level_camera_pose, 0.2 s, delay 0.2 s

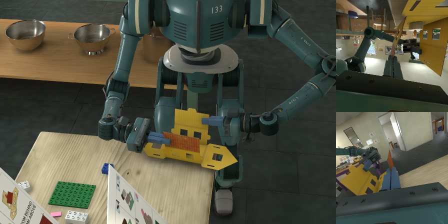R -32 1091 1228, 95 1 -30, -29 17 -94, 0. L 95 1083 1314, -95 13 27, -29 -15 -94, 0. Camera 1967, -2 62 78, 100 3 0
R492773557595501470471517406000 L524771579405513527471485406000

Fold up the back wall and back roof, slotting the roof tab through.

R494777562595499469470487406000 L522775573406512531471516406000
